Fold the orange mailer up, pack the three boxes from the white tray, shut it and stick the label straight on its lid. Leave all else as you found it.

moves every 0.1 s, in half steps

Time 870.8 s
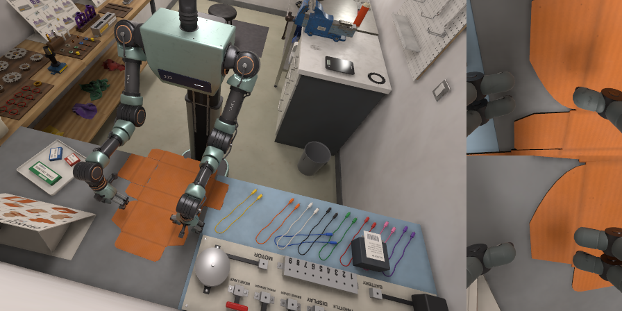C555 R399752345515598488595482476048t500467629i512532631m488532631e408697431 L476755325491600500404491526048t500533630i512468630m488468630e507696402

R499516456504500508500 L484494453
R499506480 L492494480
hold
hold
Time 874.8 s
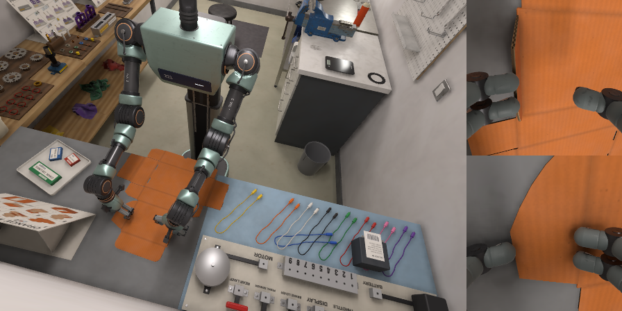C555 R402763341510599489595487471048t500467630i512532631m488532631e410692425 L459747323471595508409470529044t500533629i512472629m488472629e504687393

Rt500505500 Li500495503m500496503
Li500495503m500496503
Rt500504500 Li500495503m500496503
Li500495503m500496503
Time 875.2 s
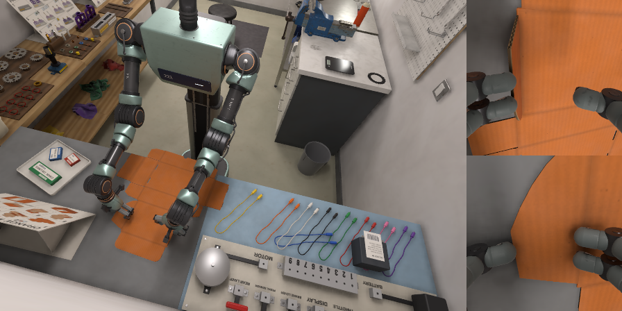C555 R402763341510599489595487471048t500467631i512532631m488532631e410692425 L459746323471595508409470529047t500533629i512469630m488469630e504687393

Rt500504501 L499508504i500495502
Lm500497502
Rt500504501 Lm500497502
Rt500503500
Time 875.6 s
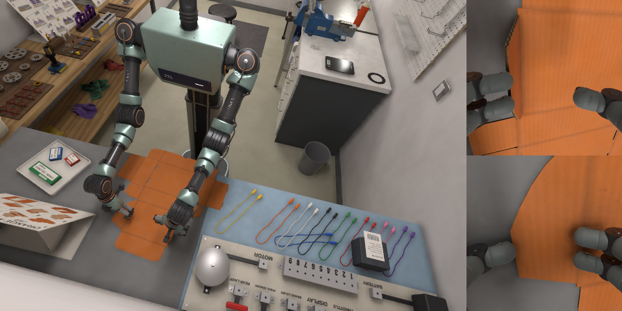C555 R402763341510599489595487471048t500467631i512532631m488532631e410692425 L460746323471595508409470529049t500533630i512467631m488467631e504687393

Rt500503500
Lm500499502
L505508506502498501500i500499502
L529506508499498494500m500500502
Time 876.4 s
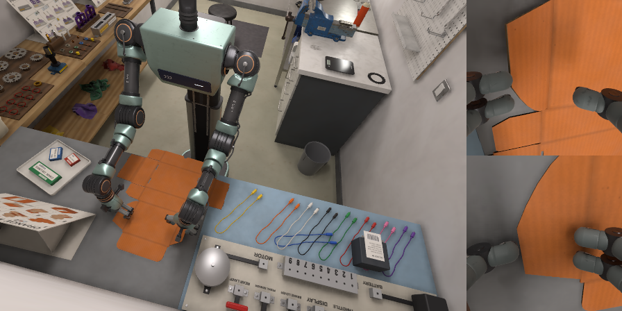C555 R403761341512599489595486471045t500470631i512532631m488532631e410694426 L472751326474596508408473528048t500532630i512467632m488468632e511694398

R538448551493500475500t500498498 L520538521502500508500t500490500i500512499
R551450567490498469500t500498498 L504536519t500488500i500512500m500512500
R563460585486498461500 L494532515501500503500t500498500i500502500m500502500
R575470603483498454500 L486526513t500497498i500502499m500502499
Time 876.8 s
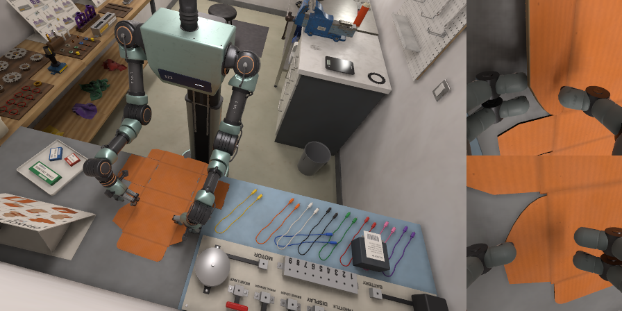C555 R413751353531593482590465474048t500467630i512532631m488532631e413704442 L474759329470595509409469528023t500520630i512480631m488480631e513697400

R581476614482498451500 L482514512t500501500i500505500m500505500
R584478614481498450500 L482504509t500499500i500505500m500505500
R584480614481498450500 Lt500498501i500505500m500505500
R584482611481498450500 L498498503t500496500i500503500
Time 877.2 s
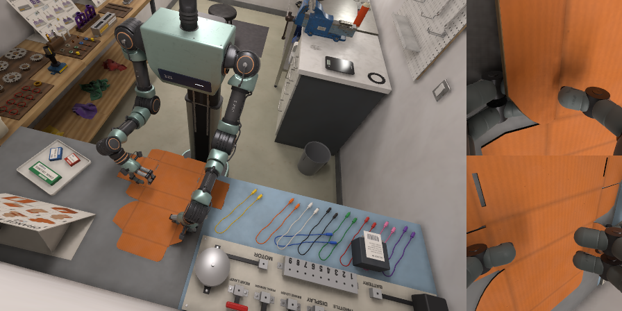C555 R430746376559575471573435482048t500467630i512532631m488532631e417713469 L471761331470595509409469528019t500520629i512484631m488484631e512697401

R583488608481498450500 Lt500496500
R582502600483498457500 Lt500497498i500504499m500504499
R576524587491500474500 Lt500499500i500501500m500501500
R561536564497500491500 Lt500498499i500502499m500502499
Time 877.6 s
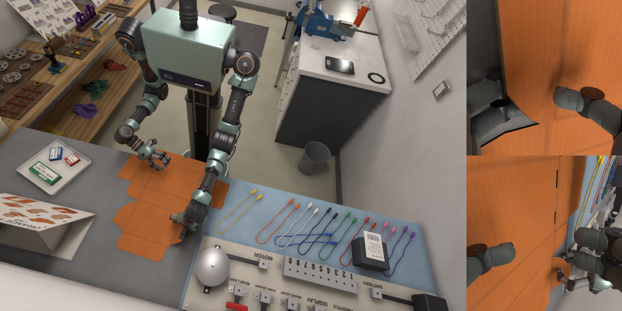C555 R445745394576554464554416490048t500467630i512532631m488532631e425712493 L471761331470595509409469528013t500516629i512486630m488486630e512697401

R533538533 Lt500500501i500499500m500499500
R512532511
R500526500 Lm500499501
R497520501 Lt500495500i500504500m500504500
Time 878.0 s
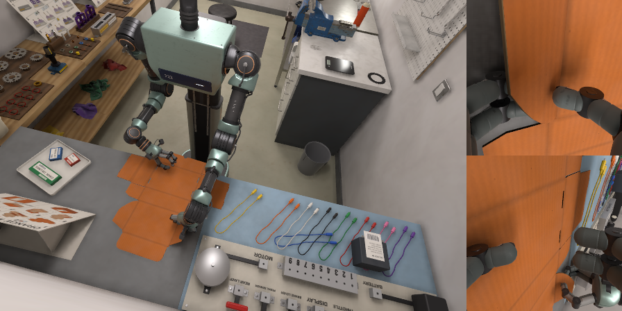C555 R451752400577552464553415491045t500470629i512532631m488532631e429711496 L471761331470595509409469528013t500516629i512486630m488486630e512697401

Rt500497501
Rt500493502 Lt500495500m500505500
Rt500491503 Lt500496500i500505500m500505500
Rt500490503 Lt500500499i500501499m500501499
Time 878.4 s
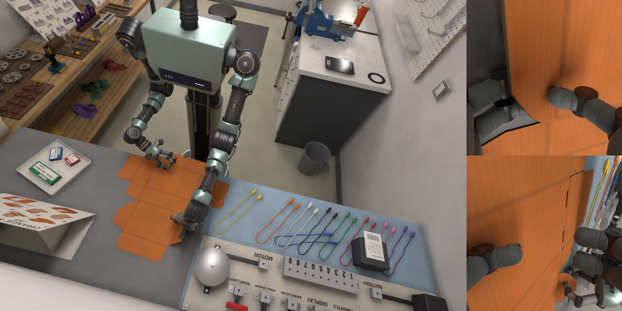C555 R451753400577553464554416490042t500473627i512532631m488532631e429711496 L471761331470595509409469528005t500512630i512489631m488490631e512696401

Rt500488503 Lt500495496i500505497m500505497
Rt500487503 Lt500490492i500508494m500508494
Rt500486503 Lt500487491i500510494m500510494
Rt500486503 Lt500487492i500510495
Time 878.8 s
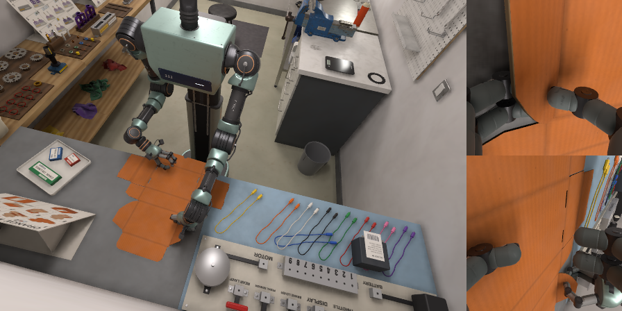C555 R451753400577553464554416490043t500472628i512532631m488532631e429711496 L470761331470595509409469528003t500511628i512491629m488492629e511696401

Rt500485503
Rt500484503 Lt500487492i500508496m500508496
Rt500484503
Rt500484502
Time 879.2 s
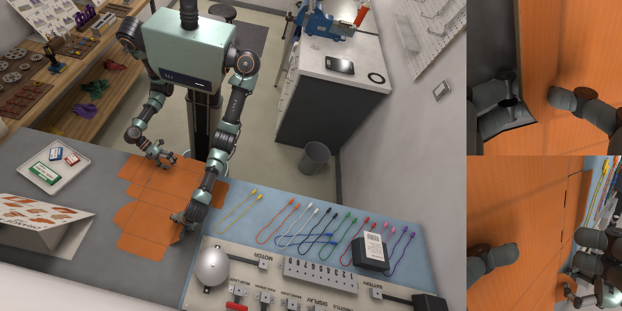C555 R451753400577553464553416490045t500470629i512532631m488532631e429711496 L470761331470595509409468528002t500511629i512492629m488493629e511696401

Rt500484502 L506498499495500504500
L511486502481498514500
Rt500485501 L514476507470500526500
L512468511469504534500t500486490i500509496m500508496
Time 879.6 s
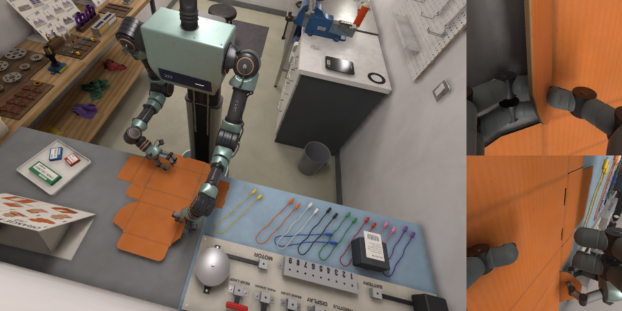C555 R451753399577553464553416490045t500470629i512532631m488532631e429711496 L471758332461592499412463531000t500510629i512493629m488494629e516703409

L509466511471508538500
L508466510472508541500
L506466512473510540500
Rt500486502 L507466515473514540500
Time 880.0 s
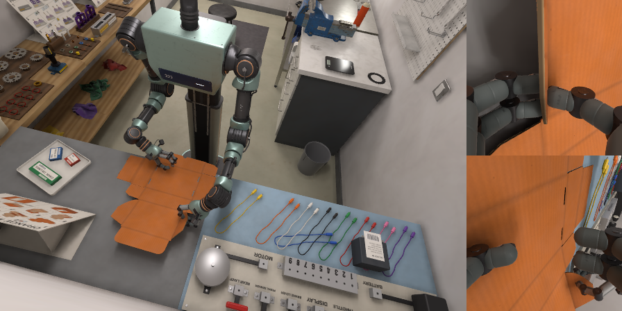C555 R451752399577553464554416491046t500469628i512532631m488532631e429711495 L472751334435574484429447545000t500509629i512493629m488494629e528709419

L506468516474518538500
L505470518473518540500
Rt500487502 L504470519474520538500
L504474522473522535500t500486490i500510495
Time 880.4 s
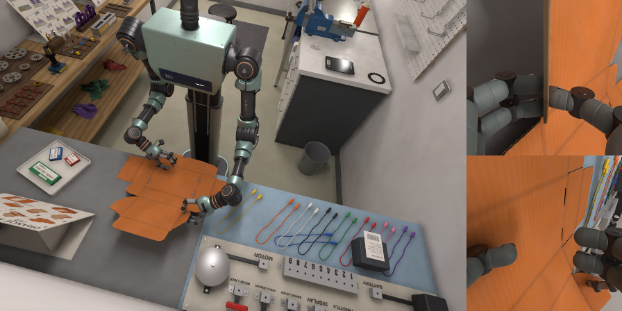C555 R451752399576553464554416491046t500469628i512532631m488532631e429711495 L473745337416551483451441564000t500509629i512493629m488494629e539710424

L505476525475524533500
L505476525475524533500
Rt500488503 L506478526473526532500
L506478531470526530500
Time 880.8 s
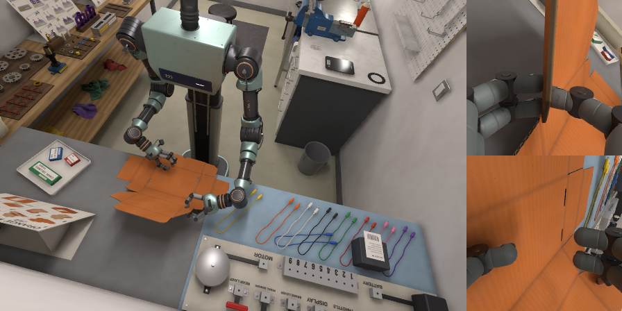C555 R451752399576553464554416491046t500469628i512532631m488532631e429711495 L475741342405530489473445579000t500508629i512493629m488493629e544709425

L506478533467524526500
L508480537464522524500
Rt500489502 L508482537464520521500
L509484540460520519500
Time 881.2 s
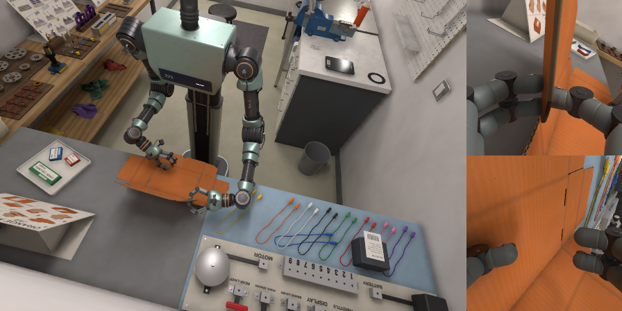C555 R451753399576553464554416491046t500469628i512532631m488532631e429711496 L477736348401512499494463593000t500508629i512493629m488493629e546708425

L509488540460520516500
L509490540460522516500
L509492543461524514500
Rt500489503 L511496547462524513500
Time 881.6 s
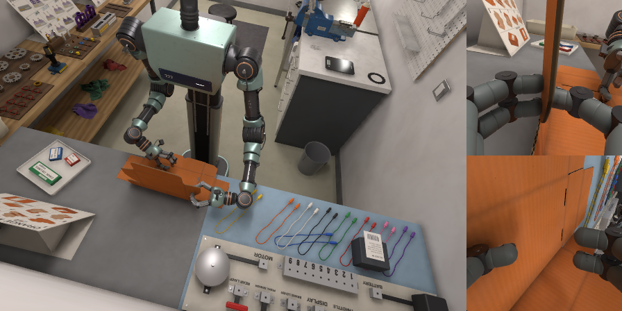C555 R451753399576553464554416491046t500469628i512532631m488532631e429711495 L479734358401501513513495599000t500508629i512493629m488493629e547708425

Rt500490503 L513504555463528511500
L516514565465532508500
L516532572469536503500t500487489i500509496m500510496
L518554573474536499500
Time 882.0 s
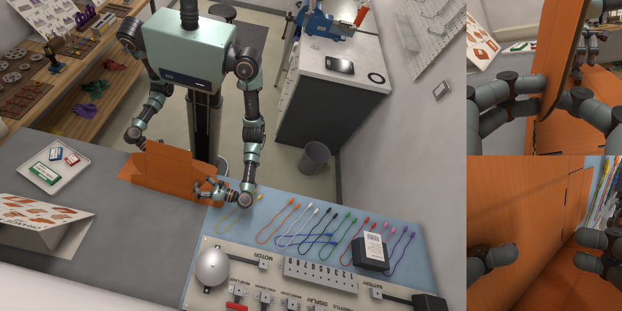C555 R451753399576553463554416491045t500470629i512532631m488532631e429711495 L483737372406501535534521592000t500508630i512494630m488490630e547708425

L512554550488528496500m500513494
L498514499512502494500t500487490i500509494
L486478454534482489500
L483470437549476485500
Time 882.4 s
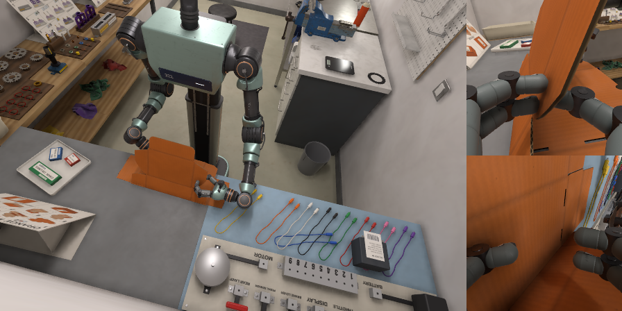C555 R451752399577553463554416492046t500469629i512532631m488532631e429711495 L484738373407501537536515592000t500509630i512495630m488489632e546708424

L481480436555476484500i500508495m500515491
L480488438556476483500
L479494439552476480500
L480498438552474477500
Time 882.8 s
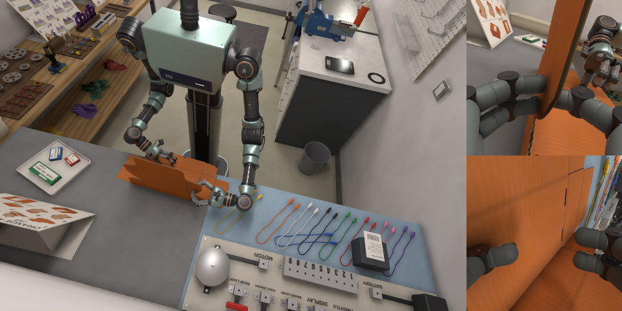C555 R451753399576553464554416491045t500470629i512532631m488532631e429711496 L480735358402503520519474595000t500509629i512494629m488491632e545708421

R500508507 L478504436551472475500
R500488507501498496500 L478510436550472474500
R489474519507504493500 L480512448540478477500
R459476545523524487500 L488506472522486486500
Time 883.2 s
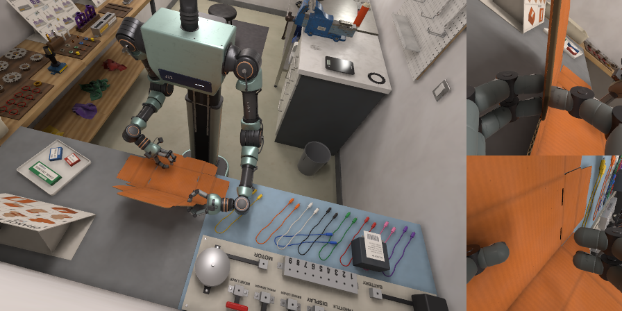C555 R450750401577553464552416486055t500460631i512532631m488532631e429711497 L476738346401514506497445583000t500508629i512494629m488493631e544707419

R436486568537542484500t500503499 L496500492509494494500t500487491i500510495m500510493
R433492580544550482500t500506499
R452496569542550478500t500506499 L498500499505500496500
R479504551541550472500t500504499 L494510484519500494500
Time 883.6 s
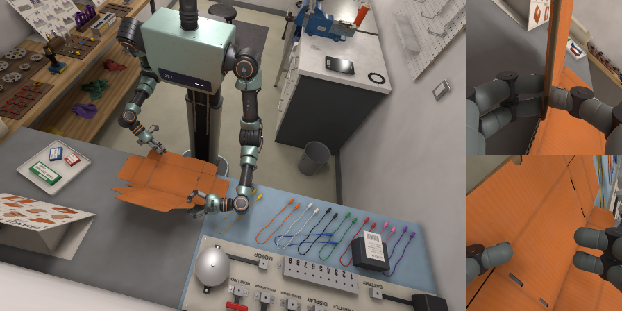C555 R438748415570555455529420447050t500465630i512532631m488532631e414705516 L475738346402517506495441581000t500508629i512494630m488493631e543707418

R503510534539548468500 L492518470533500491500
R520514528540550467500 L491524464540500488500
R525514527539550468500 L493528468540500488500
R527512528536550469500 L492528473538500487500
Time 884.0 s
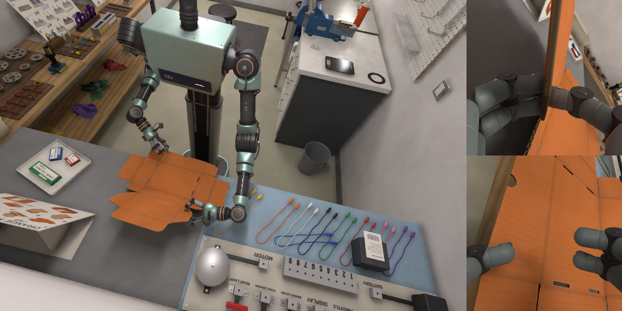C555 R441751420565553446488437423048t500467629i512532631m488532631e420699526 L474743339403521511490422562000t500508629i512494630m488493631e538703408

R526516530536548469500 L495522479532500488500
R524526529532542471500 L497512491519500494500
R520530524525532478500 L498504499
R513520514514516490500
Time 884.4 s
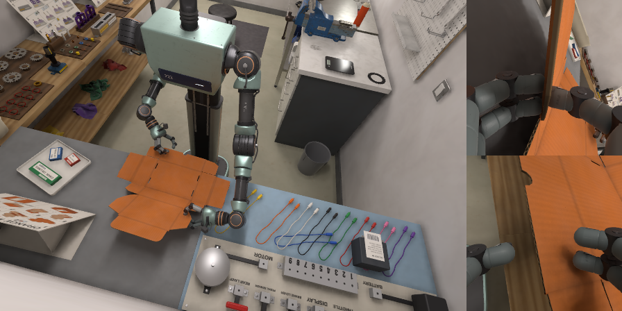C555 R446756425559554440457458420048t500467629i512532631m488532631e431693530 L473746336404523514487416552000t500508629i512494630m488493631e534698400

R505508506505506496500
R499500502500500500500
hold
hold
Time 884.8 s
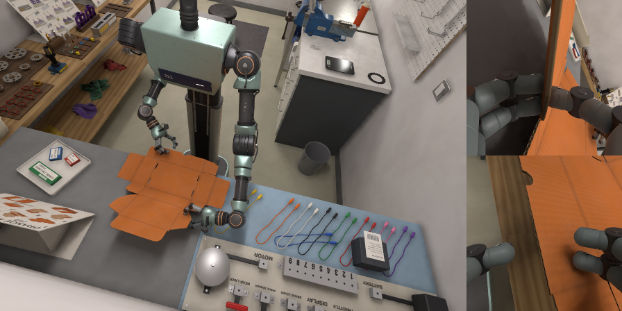C555 R446756425559554440456459420048t500467629i512532631m488532631e432693530 L473746336404524514487416552000t500508629i512494630m488493631e534698400

hold
L499496504
hold
hold
hold
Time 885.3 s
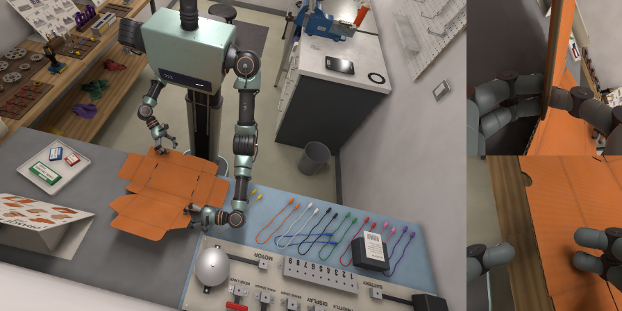C555 R446756425559554440456459420048t500467629i512532631m488532631e432693530 L473746337404524514487416553000t500508629i512494630m488493631e534698401

R495506487
R489512470 Lt500490494i500508496m500508495
R485510455500498500500 Lt500497498i500503499m500503498
R486504454 Lt500501500i500499500m500499500
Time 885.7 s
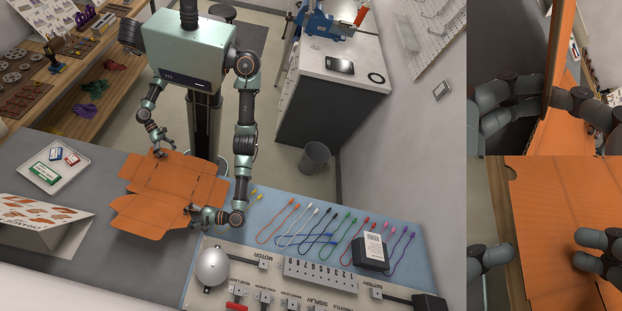C555 R444758420559554441457459420048t500467629i512532631m488532631e430697526 L473746337404524514487416553000t500508629i512494630m488493631e534698401

R490500472 Lt500502500i500498500m500498500
R497498491 Lt500503500i500496500m500497500
Lt500504500i500495500m500496499
L505496503t500512501i500489501m500488499
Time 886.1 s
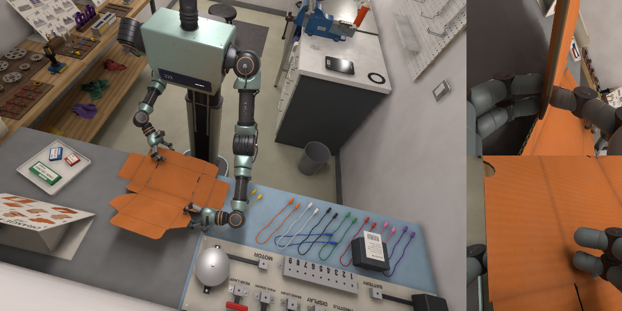C555 R443758416560554441457459419048t500467629i512532631m488532631e429700523 L473746337404524514487416552005t500512630i512490630m488489631e534698401

L523492499t500510500m500490499
L544488496t500507500i500492501m500493500
L558484494i500496500
L557484498501500498500t500491500i500505500m500505500
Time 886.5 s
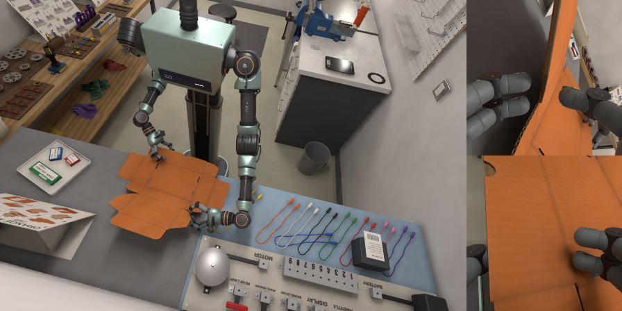C555 R443758416560554441457459419048t500467629i512532631m488532631e429700523 L480744336404524514487416552023t500521630i512481631m488480631e538698400

L538490519508498491500t500491500i500505500
L519496547517496483500t500493500i500505500m500505500
L506500562520496478500t500497500i500505500m500505500
L505496567523496474500t500498500i500505500m500505500
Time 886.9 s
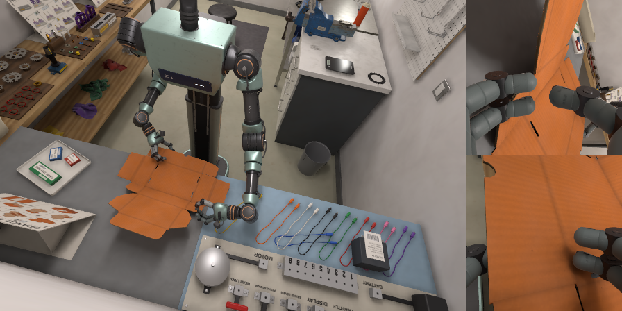C555 R443758416560554441457459419048t500467629i512532631m488532631e429700523 L486743341406531514479414546011t500513630i512486631m488485631e546703411

L507498582527494468500i500505500m500505500
L505500598533492462500t500497500i500505500m500505500
L496504601534492461500t500496500i500505500m500505500
L480506593529494464500t500496500i500505500m500505500
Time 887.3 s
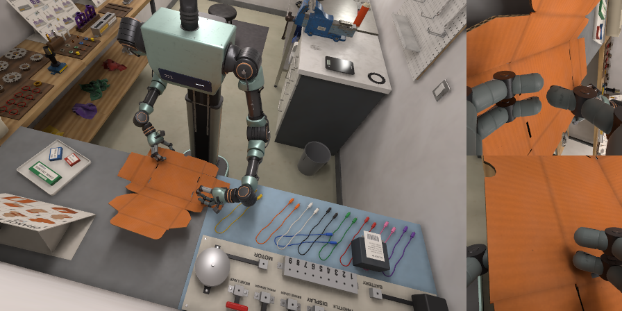C555 R443758416560554441457459419048t500467629i512532631m488532631e429700522 L487744361417552519453415524001t500510630i512492631m488491631e552707427

L449512581516496470500t500496500i500504500m500505500
L426518565503498478500t500499498i500502499m500502499
L410524557498500482500t500494496i500505497m500505497
L409530551495500482500t500490492i500509494m500509494
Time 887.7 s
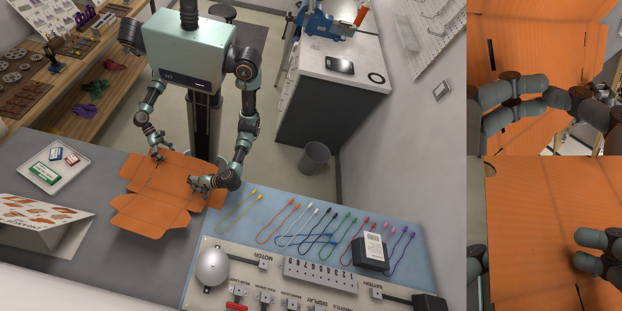C555 R443758416559554441457459419048t500467629i512532631m488532631e429700522 L474749375427565520437424517000t500507629i512496630m488495630e539713440

L421538540495500487500t500487491i500511493m500510493
L440546531497502491500t500491494i500508496m500507496
L469544517t500496498i500504499m500504499
L491534506t500500501i500500501m500500501
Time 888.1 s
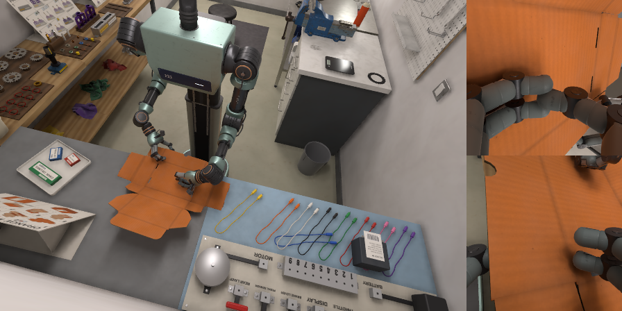C555 R443758416560554441457459419048t500467629i512532631m488532631e429700522 L462756382432570519432429519000t500503627i512499629m488498628e523714447

L502526501t500503502i500498501m500498502
L502526501
Rt500501500
Lt500499500
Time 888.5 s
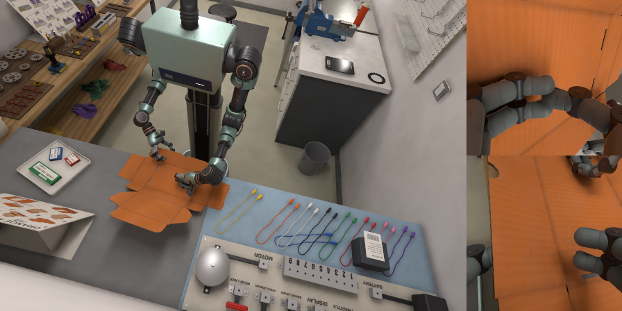C555 R443759416559554441457459420050t500465630i512532631m488532631e429700522 L462760382432571519432429520000t500507629i512500628m488500628e522713447

Rt500502499 Lt500499500m500496502
Rt500503499
R501492496504500498500 Li500496502
R500472483509498494500t500503498 Lm500495502
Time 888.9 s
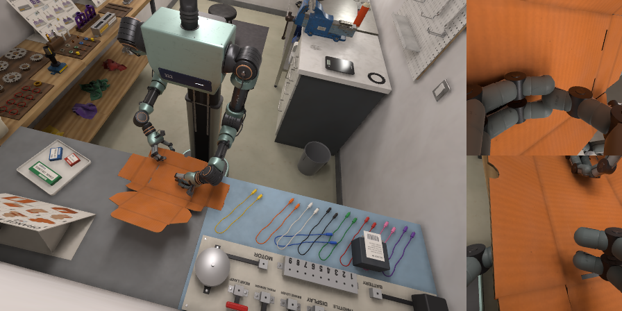C555 R443758416560554441457459419050t500465631i512532631m488532631e429700522 L462760382432571518431430520000t500507628i512500628m488500628e522714447

R498454464517496490500t500503498
R493454444525492488500t500504498 Lt500499500
R487466428528488490500 Lt500500499m500495502
R482486420530486492500 Lt500501500
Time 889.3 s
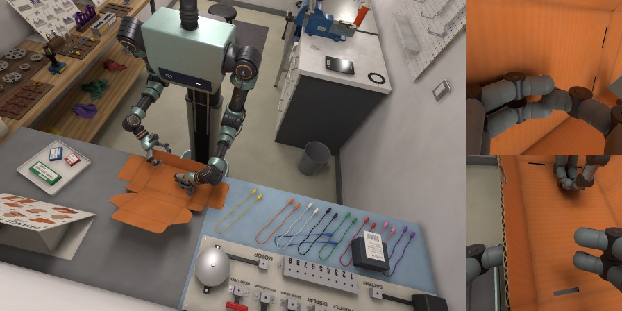C555 R441750406568558455461476411049t500466629i512532631m488532631e424707510 L461760381432571518432430520000t500507628i512500628m488500628e522714447

R485506424532486493500 Li500496502
R484526428533484491500 Lt500500501
R487528445528486495500t500504500
R497496498511496502500t500504501 Lm500494502
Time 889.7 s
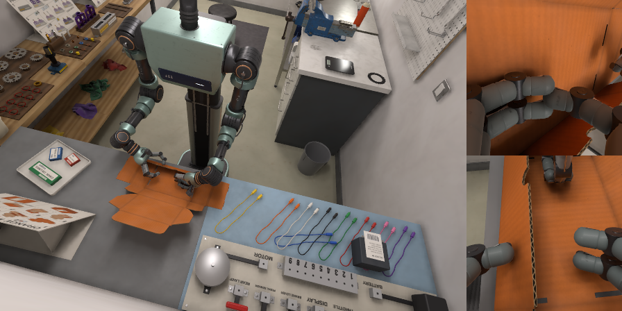C555 R439754394574562474469497405049t500466629i512532631m488532631e417713487 L461760381432571518432430520000t500508628i512500628m488500627e522713447

R506458551493506510500 L504514505
R505450584492506512500t500503501
R494464590500502510500 L504514505502500501500
R460488582509498508500 L504514505
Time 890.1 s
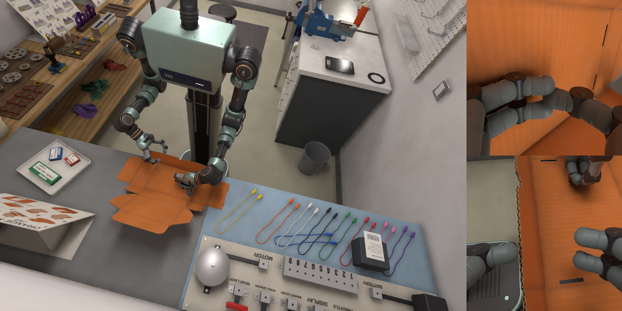C555 R439746409569566469466491406046t500469630i512532631m488532631e419710503 L461760381432571518432430520000t500508628i512500628m488500627e522714447

R429506568513494506500t500498500 Li500495502
R404516555515494503500
R403518542513496502500
R434510525t500498499
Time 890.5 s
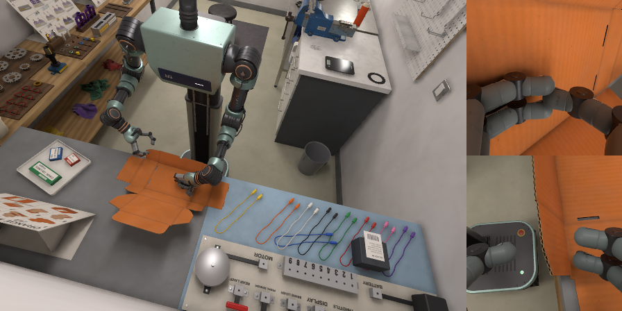C555 R422748421567570478470499405047t500468630i512532631m488532631e391703513 L461760381432571518431430520000t500507628i512500627m488500627e522714447

Lt500501501m500494503
Lm500494503
R504500498
R501506496502498501500
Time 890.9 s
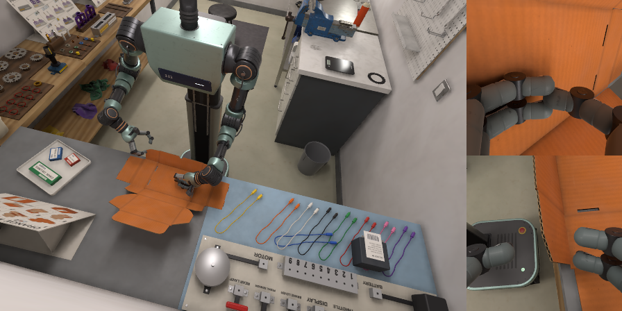C555 R419749422567571479470500405048t500467629i512532631m488532631e386701513 L461760381432571518431430520000t500508628i512500627m488500627e522714447

R498526482502496501500
R499546466500494500500
R502556458500494500500
R502548455500494500500
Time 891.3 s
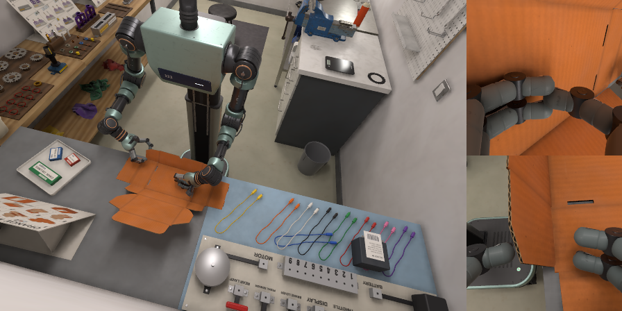C555 R418757417568570481473500404048t500466629i512532631m488532631e393707505 L461760381432571518431430520000t500508628i512500627m488500627e522714447

R497518447
R495486436
R503470432
R518470435t500501500 Lm500493503
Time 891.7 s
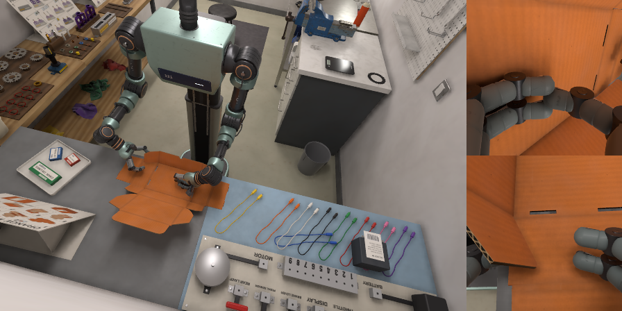C555 R418756403569570482475500403049t500466629i512532631m488532631e397711492 L461760381432571518431430520000t500508628i512500627m488500627e522714447

R535476442
R550482449t500502500
R562488460
R570496476
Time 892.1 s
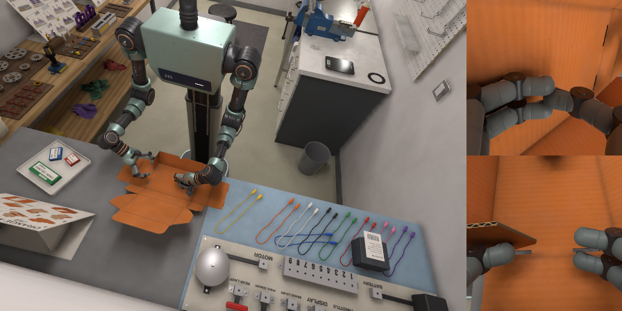C555 R429753393569570482475500403048t500467629i512532631m488532631e407713481 L461760381432571518431430520000t500508628i512500627m488500627e522714447

R574504495t500501500
R556508507
R486504510
R411498502
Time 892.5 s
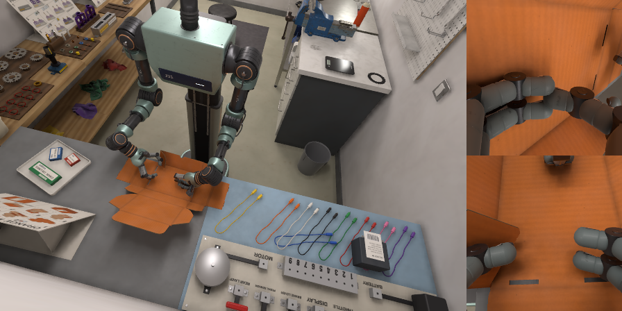C555 R433754394568571482475500403047t500468629i512532631m488532631e416714481 L461760381432571518432430520000t500508628i512500627m488500627e522713447

R369498492 Li500495503
R367502479t500499500
R384510454
R404518434
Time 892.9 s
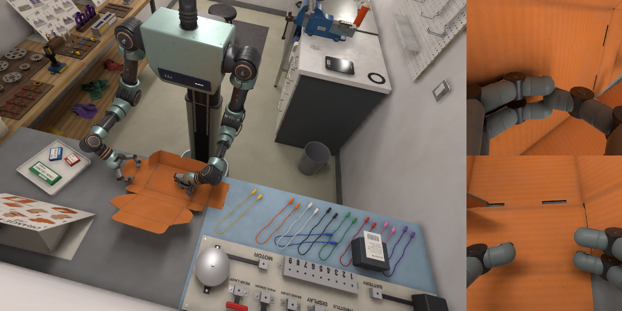C555 R407755388569570482475500403048t500467629i512532631m488532631e392711476 L461760381432572518431430520000t500508628i512500627m488500627e522714447

R431526421
R463530426
R514526449
R552514485
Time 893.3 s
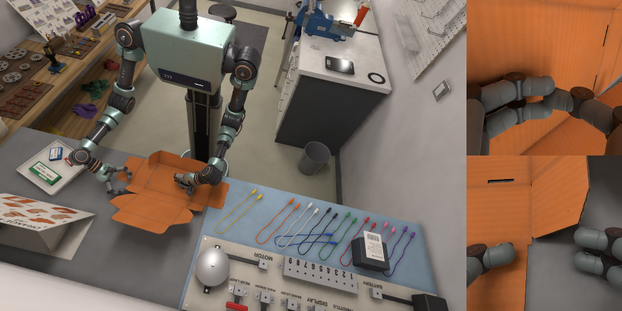C555 R401761376569570482475500403048t500467629i512532631m488532631e389707459 L461760381433572518431430520000t500508628i512500627m488500627e522713447

R555486519
R538462541
R534452545
R546456539
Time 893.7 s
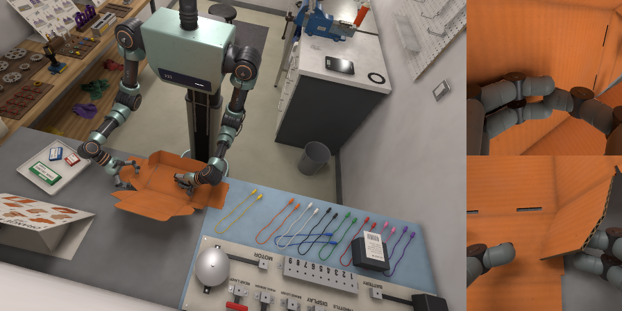C555 R410755381568571482474500403048t500467629i512533631m488532631e394710468 L461760381432571518431430520000t500508628i512500627m488500627e522714447

R561462525
R568472510
R574484495i500499500
R571498481
